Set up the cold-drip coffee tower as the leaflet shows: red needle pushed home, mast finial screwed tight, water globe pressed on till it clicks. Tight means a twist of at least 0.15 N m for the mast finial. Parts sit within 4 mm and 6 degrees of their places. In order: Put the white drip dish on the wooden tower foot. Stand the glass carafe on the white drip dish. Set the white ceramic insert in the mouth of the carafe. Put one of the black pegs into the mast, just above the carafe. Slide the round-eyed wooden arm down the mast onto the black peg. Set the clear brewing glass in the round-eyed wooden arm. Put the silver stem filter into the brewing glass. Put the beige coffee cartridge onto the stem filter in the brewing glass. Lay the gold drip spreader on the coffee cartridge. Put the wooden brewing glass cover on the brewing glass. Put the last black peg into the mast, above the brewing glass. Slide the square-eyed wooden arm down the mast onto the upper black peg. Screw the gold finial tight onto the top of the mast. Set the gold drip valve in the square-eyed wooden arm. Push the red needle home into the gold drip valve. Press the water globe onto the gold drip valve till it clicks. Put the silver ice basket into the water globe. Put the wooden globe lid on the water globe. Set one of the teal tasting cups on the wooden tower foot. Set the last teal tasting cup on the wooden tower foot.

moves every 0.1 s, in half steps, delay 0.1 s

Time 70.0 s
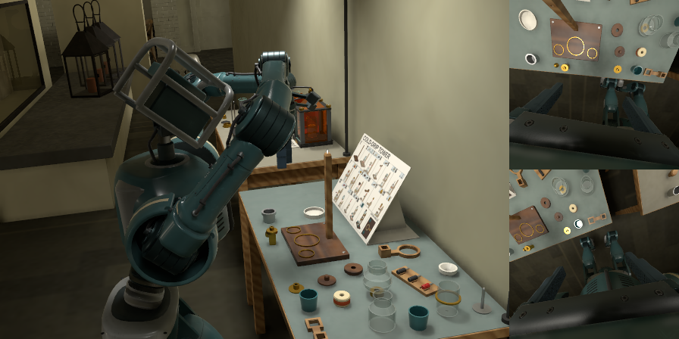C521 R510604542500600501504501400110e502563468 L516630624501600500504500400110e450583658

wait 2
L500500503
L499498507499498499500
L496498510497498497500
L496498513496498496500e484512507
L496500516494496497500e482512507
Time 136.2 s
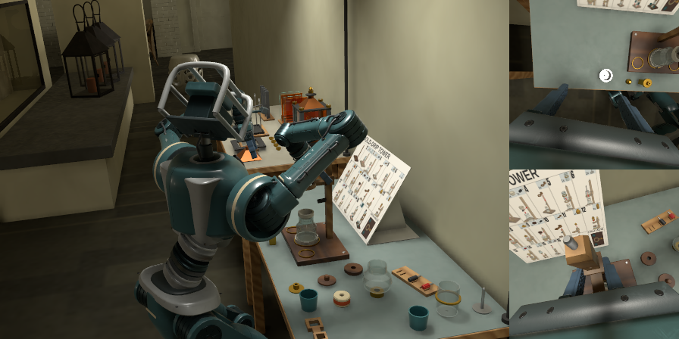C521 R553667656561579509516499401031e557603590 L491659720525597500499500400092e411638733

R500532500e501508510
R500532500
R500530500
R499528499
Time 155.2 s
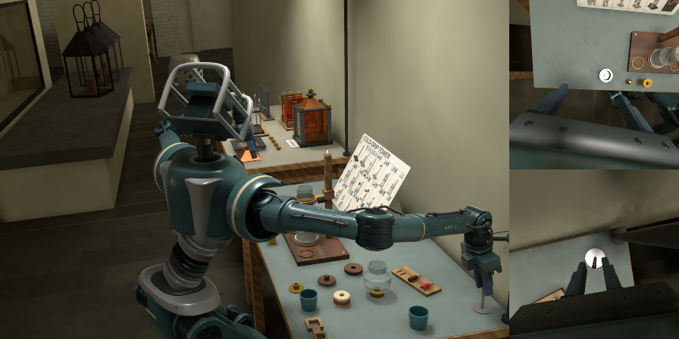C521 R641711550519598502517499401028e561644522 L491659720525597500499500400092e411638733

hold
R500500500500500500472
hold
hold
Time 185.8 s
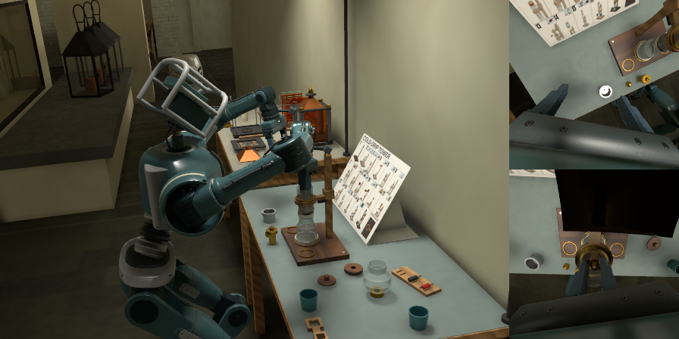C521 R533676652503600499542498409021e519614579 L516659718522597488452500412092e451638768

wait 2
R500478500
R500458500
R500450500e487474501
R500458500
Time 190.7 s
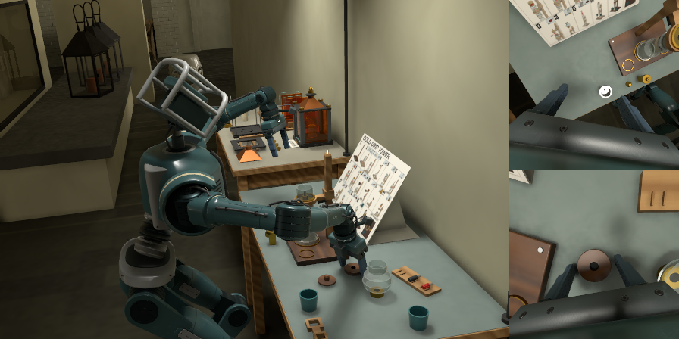C521 R564723606520597515564499423068e515644539 L516659718522597488452500412092e451638768

R500500500500500500460
R500500500500500500490
R500500500500500500490
R500500500500500500490
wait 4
R499480501
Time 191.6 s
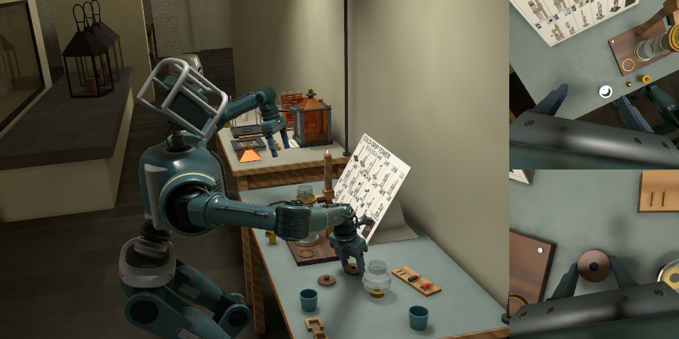C521 R564723606520597515564499423057e515644539 L516659718522597488452500412092e451638768

R496458504
R494442508e496468499
R491434514
R483420522499500499500
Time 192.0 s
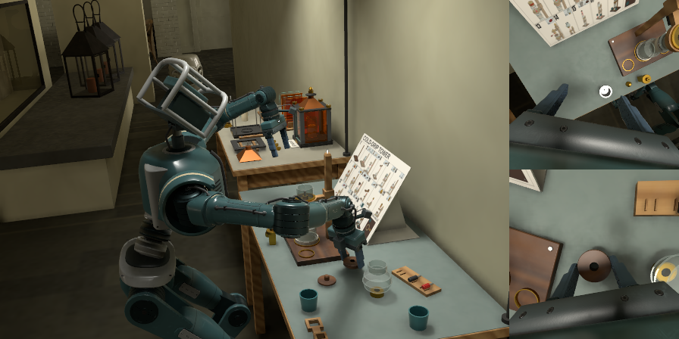C521 R564716607520597515564499423057e514640539 L516659718522597488452500412092e451638768

R477410531
R473404538
R473404541e500450520
R473402541e498448521
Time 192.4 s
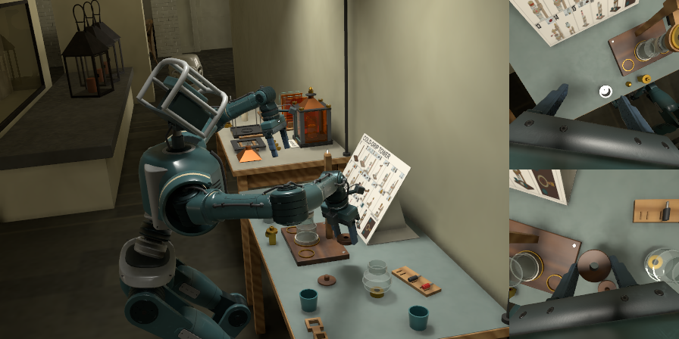C521 R559697614521597515564498423057e513632540 L516659718522597488452500412092e451638768

R471404542501500499500e498452524
R470408546e498454527
R467410549e498454533
R463416556e500454542
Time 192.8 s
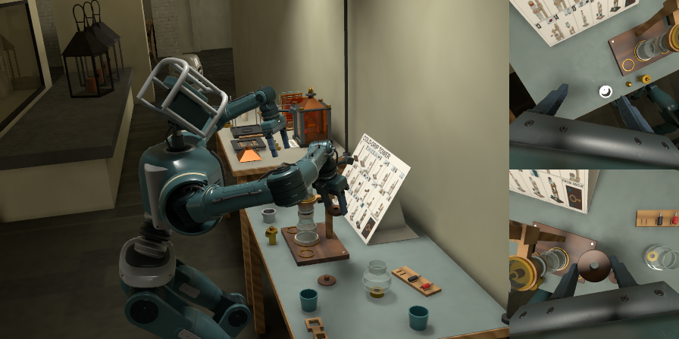C521 R553676623522596515564498423057e513621545 L516659718522597488452500412092e451638768

R458428563
R450446575500500497500
R444468580
R444494580e507472567
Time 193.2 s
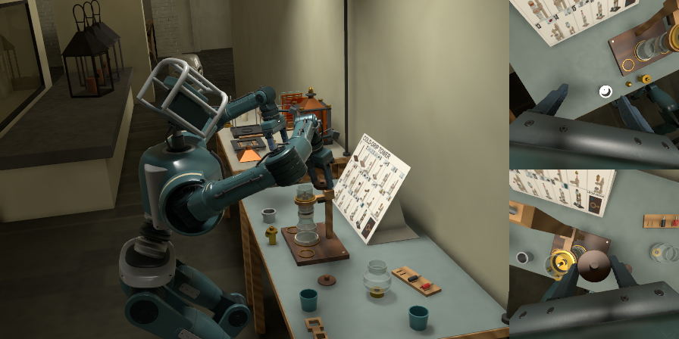C521 R544661637522596515564498423057e513612556 L516659718522597488452500412092e451638768

R448512573e505480562
R464524549
R483528525
R494520508
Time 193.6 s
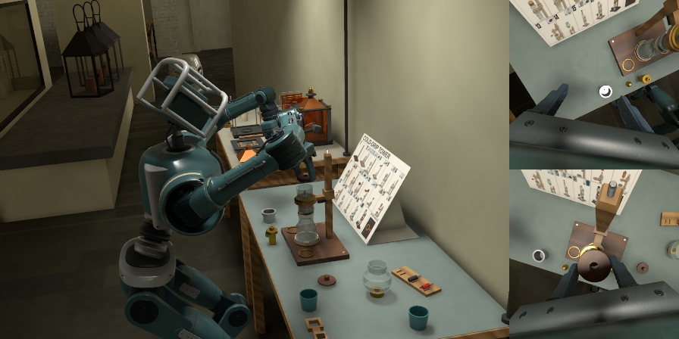C521 R534662652523596515563497423057e514608568 L516659718522597488452500412092e451638768

hold
hold
hold
R500500500
hold
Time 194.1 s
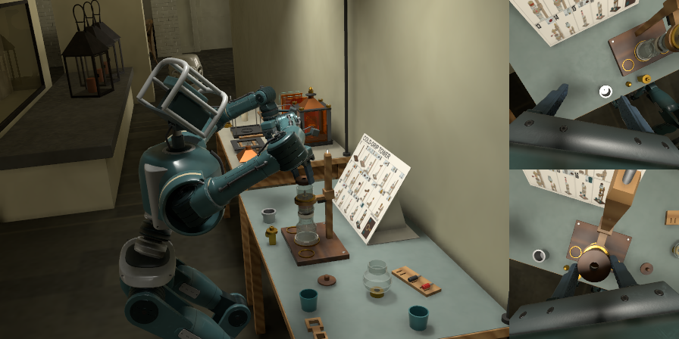C521 R533664653523596516564497423057e515609569 L516659718522597488452500412092e451638768

hold
R500508500
R500516500499500499500
R501518501
R501514501
R500514500
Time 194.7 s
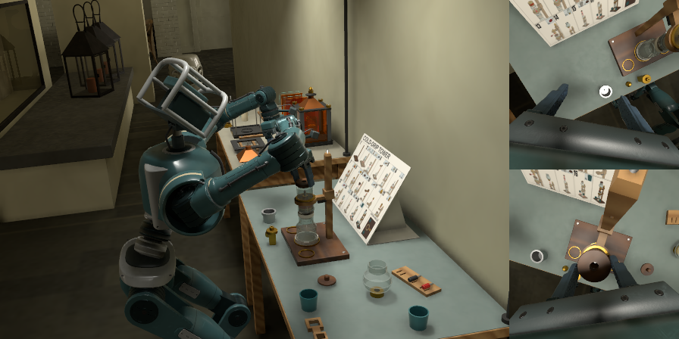C521 R533667653524596515564496423057e516609570 L516659718522597488452500412092e451638768

R500514500
hold
hold
hold
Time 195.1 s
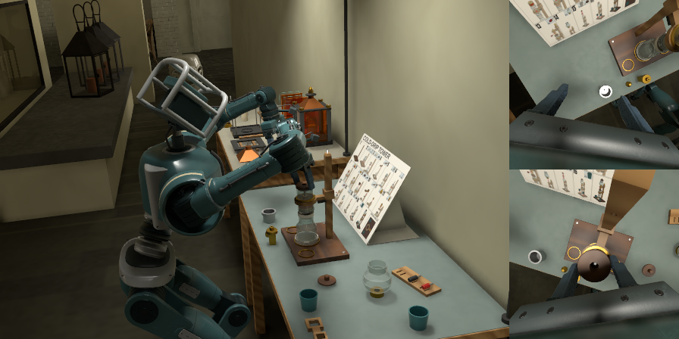C521 R533669653524596515564496423057e516611570 L516659718522597488452500412092e451638768

R500500500500500500513
hold
hold
hold
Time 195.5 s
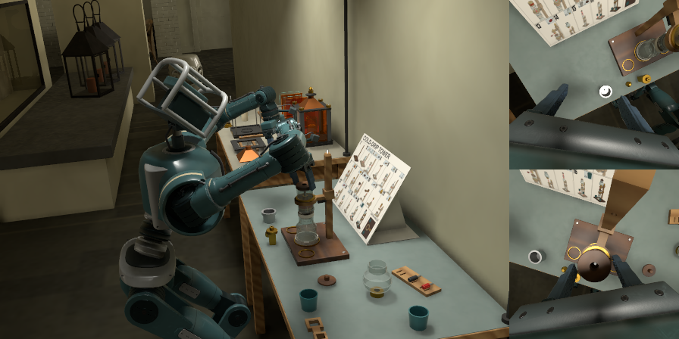C521 R533669653524596515564496423070e516611570 L516659718522597488452500412092e451638768

hold
hold
R500478500
R501458499
R513448487
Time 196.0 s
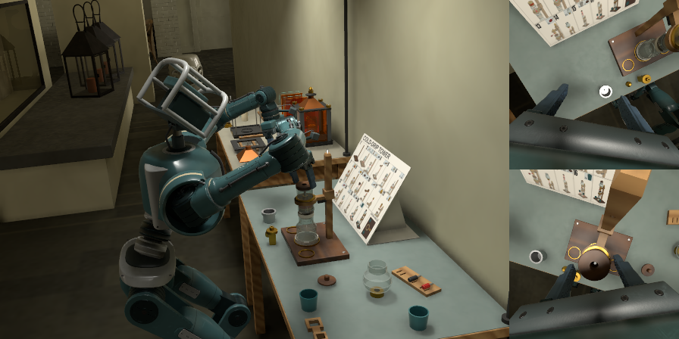C521 R533666653524596515564496423070e516610570 L516659718522597488452500412092e451638768

R530452473499502501500e487486479
R551470452499504501500
R568490435499506501464
R577500427499506504500
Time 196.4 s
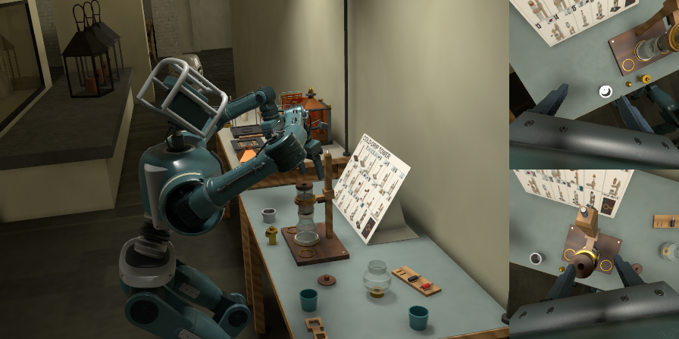C521 R539658647523596514563496422070e514608565 L516659718522597488452500412092e451638768

R577502427499506504500
R574506427499508501500e497518463
R574514427499508501500e497518469
R574524430497506503500e503526475
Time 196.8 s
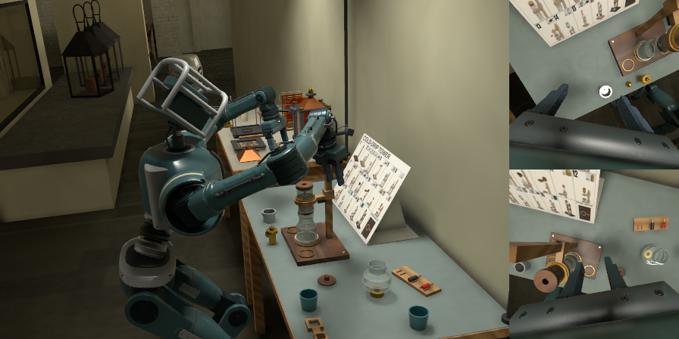C521 R557659629521597512558497419034e514613556 L516659718523597488452500412092e451638768

R571534433497506503500e506528480
R567544434499508501500e506528483
R566550435500508503500e507532485
R564560440499506504500e509532492
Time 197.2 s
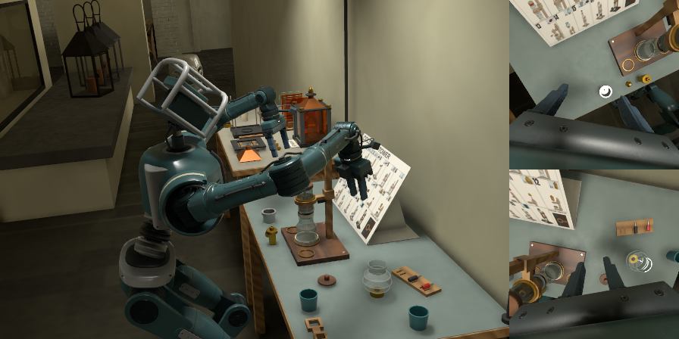C521 R572667615519598510554498416034e515619551 L516659718522597488452500412092e451638768

R560566444497506503500e510534496
R556570448499506501500
R553572448499506501500
R554574447499506501500
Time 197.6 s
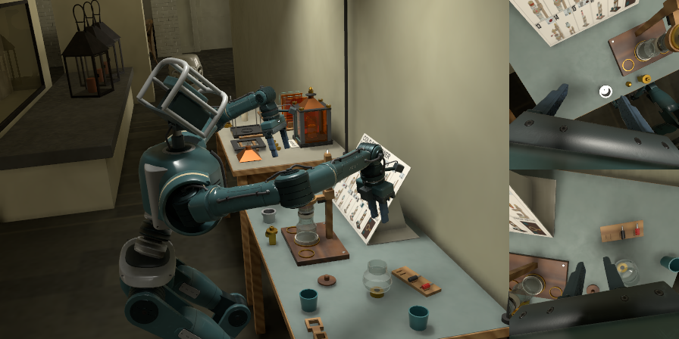C521 R585682602517598508550499414034e518627550 L516659718522597488452500412092e451638768

R554574450500506503500
R554574450500506503500
R551574450499506501500
R544574457499506501500
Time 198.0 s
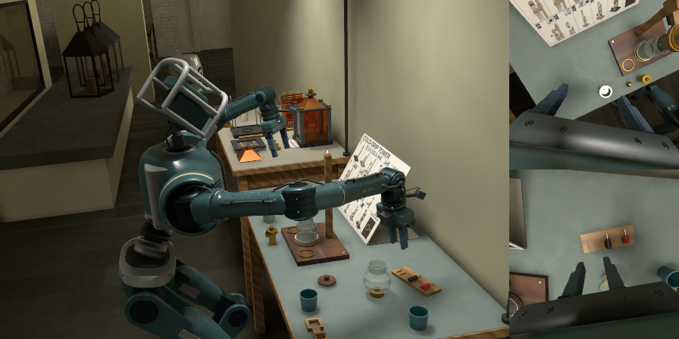C521 R596698591515599507547499412034e521637553 L516659718522597488452500412092e451638768

R534570469499506501500
R523556483e510528530
R511540492
R504518499
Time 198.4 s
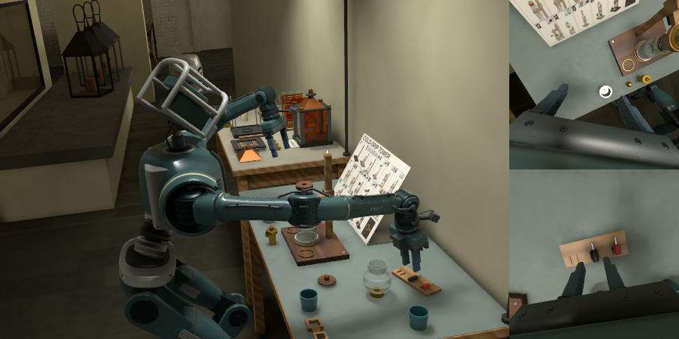C521 R603712585514599506544499410034e524646560 L516659718522597488452500412092e451638768

R501506501
hold
hold
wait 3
R499512499500500500483
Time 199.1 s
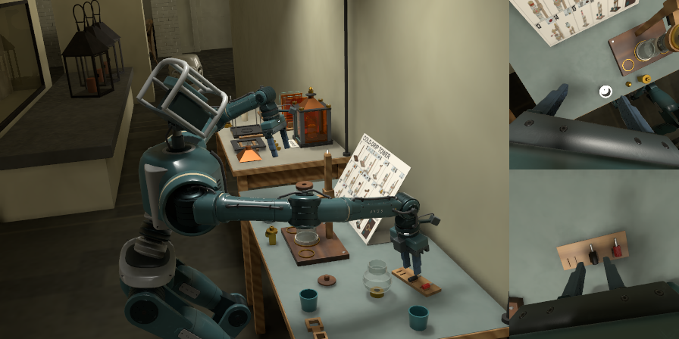C521 R603713585514599506544499410034e524647561 L516659718522597488452500412092e451638768

R497526500500498500500
R497528500
R500520500
R499516499
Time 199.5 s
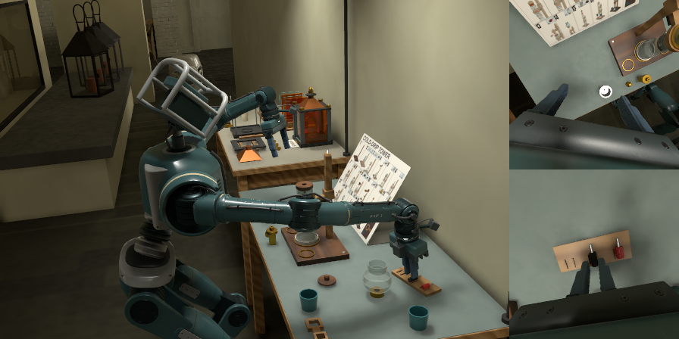C521 R603717585514599506545499411017e524649560 L516659718522597488452500412092e451638768

R500516500
R500514500
R500512500
hold
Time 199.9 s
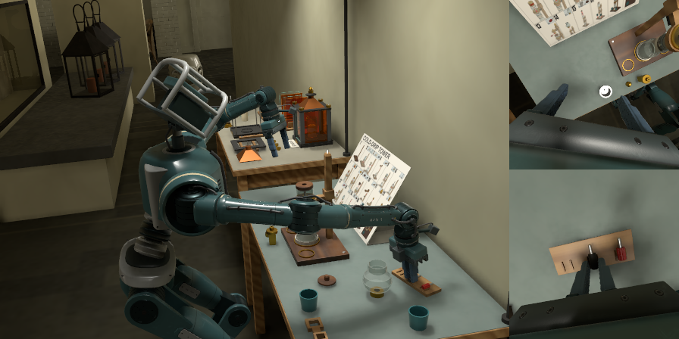C521 R603721585514599506545499411017e524651561 L516659718522597488452500412092e451638768

hold
R500502500500500500483
hold
hold
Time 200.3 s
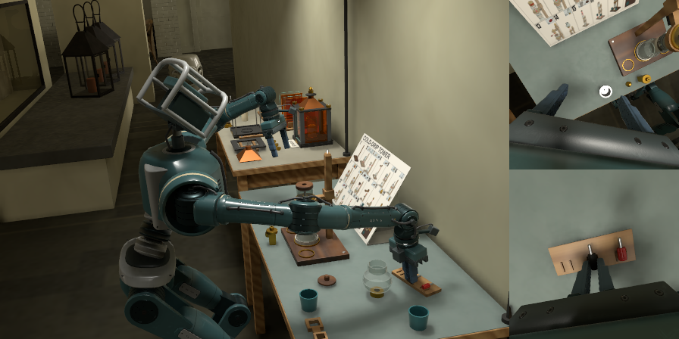C521 R602721585514599506545499411013e524652561 L516659718522597488452500412092e451638768

hold
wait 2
R496480501
R490456504
R479440513500502500500
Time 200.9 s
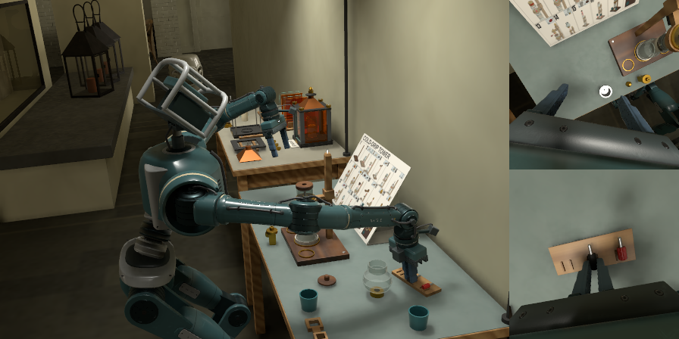C521 R602720585514599506545499411012e524651560 L516659718522597488452500412092e451638768

R463440522500504500500e488454462
R443440533500506500500e479446453
R428440543501506501500e475446455
R419440549501508501500
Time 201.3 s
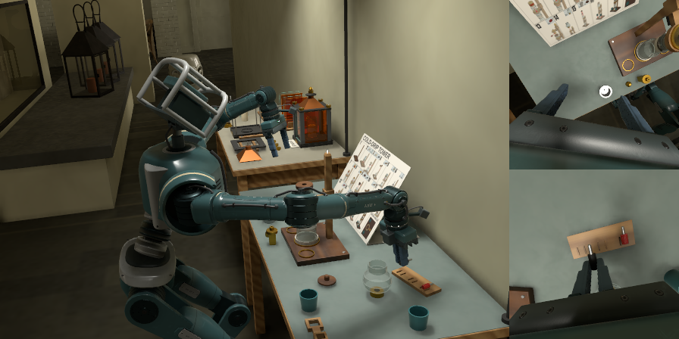C521 R595707589515599505542498409012e521641552 L516659718522597488452500412092e451638768

R418440550500508503500
R416442549500508503500
R418444550501508501500
R419444552501508501500
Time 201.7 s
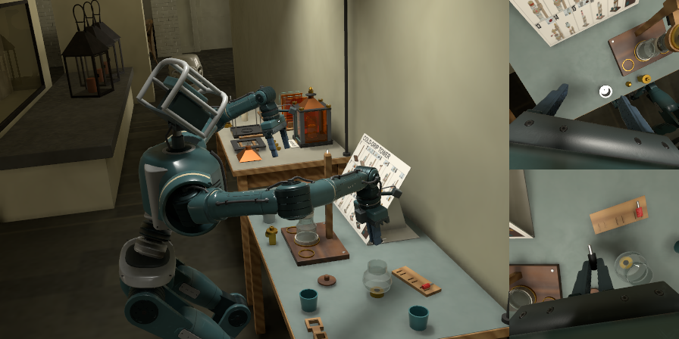C521 R577694600515599504537499407013e516632545 L516659718522597488452500412092e451638768

R420442553500506503500
R423442556500508503500e494458514
R427442563500508500500e497454525
R430442569500508500500e501456535
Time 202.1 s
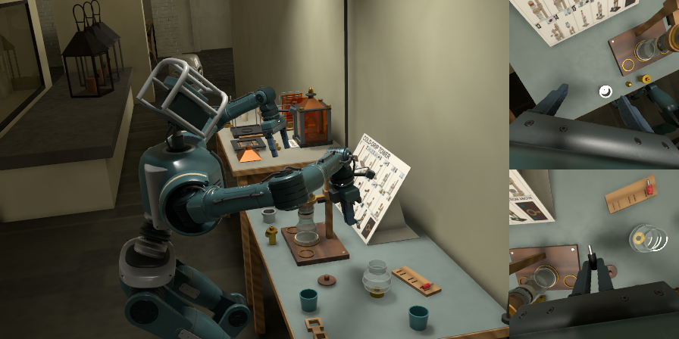C521 R560682611515599504531499405013e514624544 L516659718522597488452500412092e451638768

R436444572500508503500e502458545
R441446577501508501500
R446446582500508500500
R453448586500508500500
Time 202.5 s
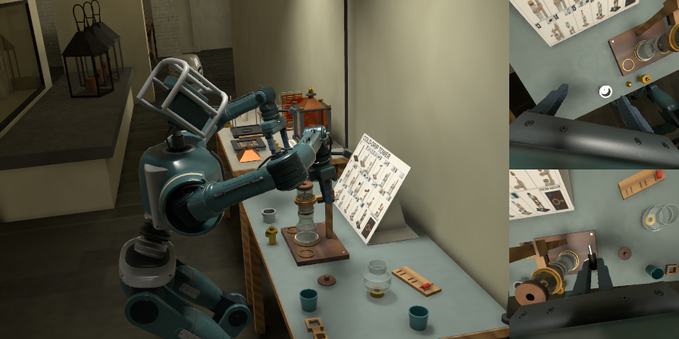C521 R546670627516599503525499403013e514614554 L516659718522597488452500412092e451638768

R457450587501508501500
R464452586501508501500e495464581
R474458582500506500500e492468581
R497476559500504500500
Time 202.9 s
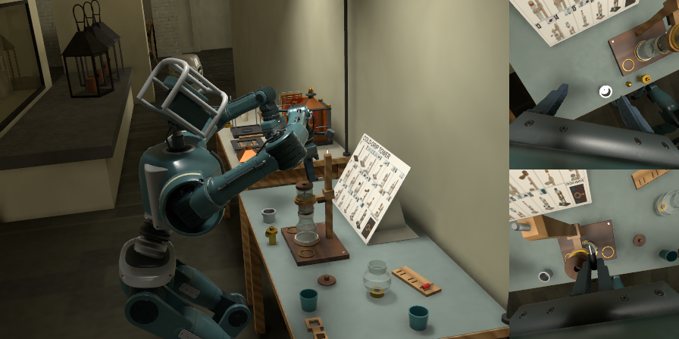C521 R537659645515599502519499402013e514607571 L516659718522597488452500412092e451638768

R515496535
R517502514
hold
R500500500
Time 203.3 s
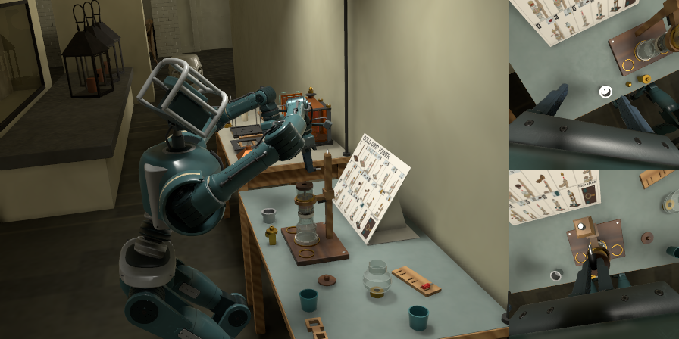C521 R538656654515599502517499401013e514605580 L516659718522597488452500412092e451638768

hold
hold
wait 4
R507500499500502500500
R514498494
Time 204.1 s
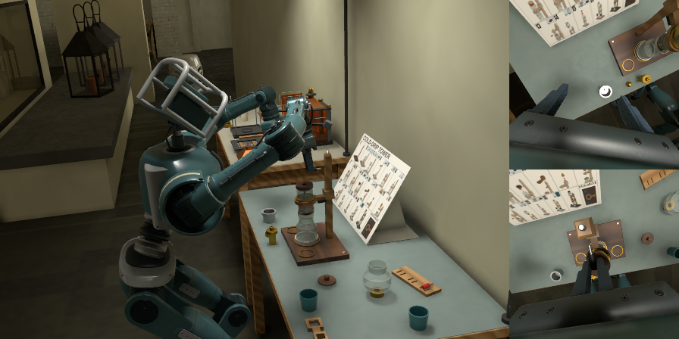C521 R538656654516599502517499401013e514605580 L516659718522597488452500412092e451638768

R516498496
R514500500
R514500503
R514500503
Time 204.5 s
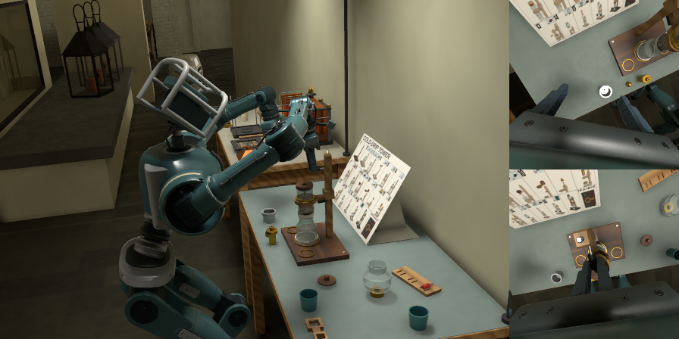C521 R541656654515599502516499401013e515606580 L516659718522597488452500412092e451638768

R514500503
R513500502
R513500502
R513500502
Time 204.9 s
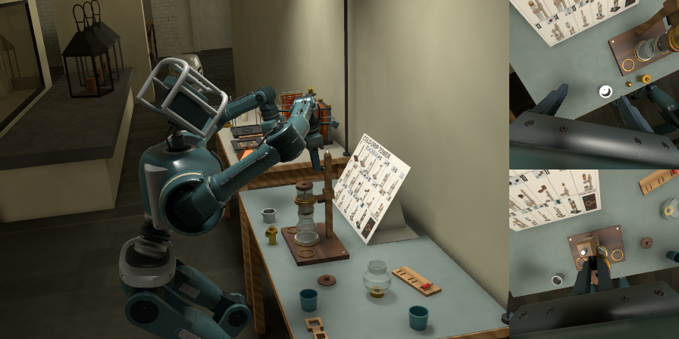C521 R544656654516599502516499401013e515607581 L516659718522597488452500412092e451638768

hold
R503500500
hold
hold
R503500500500500500513
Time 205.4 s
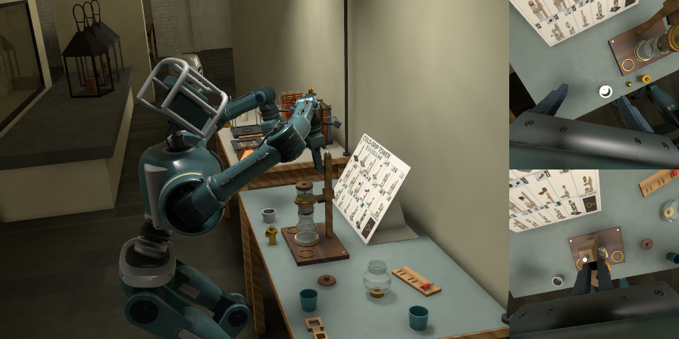C521 R545656654515599502516499401013e515608582 L516659718522597488452500412092e451638768

hold
hold
hold
hold
hold
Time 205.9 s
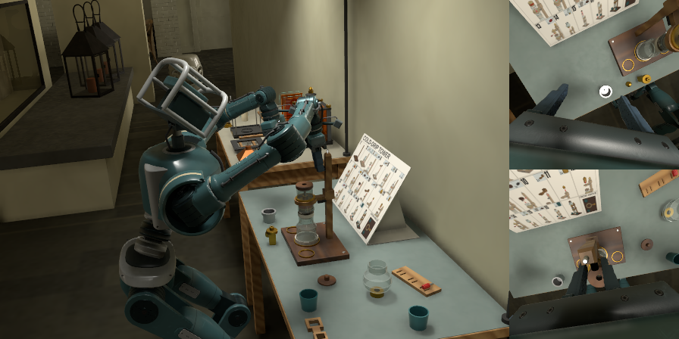C521 R546656654515599501516499401026e515608582 L516659718522597488452500412092e451638768

R479490496
R458482491e486478483
R448478484500504500500
R448484473500508500500
